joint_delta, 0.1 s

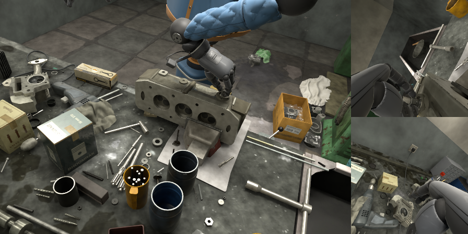R joints 105 0 -104 85 -113 75 -89, 524 79 366, 0 0 -100, 100 0 0, 96, tips 17 -13 122, 29 106 123, 6 107 125, -18 107 121. L joints 80 63 -119 119 -100 111 -12, 220 420 182, -45 3 -89, 34 -92 -20, 5, tips 16 -33 123, 25 -63 126, 6 -45 64, -14 -42 56. Torso joints 505. Camera 712 892 647, -42 -61 -68, -87 49 9

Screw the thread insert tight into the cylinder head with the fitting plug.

L488527537431605475549505t500504500i500497499m500501503r500501503
